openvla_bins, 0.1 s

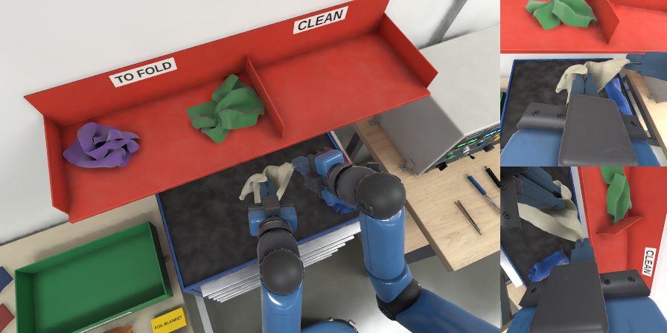R 113 -7 681, -44 -24 87, -27 -89 -38, 2. L 38 47 699, -7 -61 79, 99 -11 1, 6. Base. Camera 991, -2 -44 -90

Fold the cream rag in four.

128 128 128 128 128 128 0 128 128 128 128 128 128 98 128 128 128
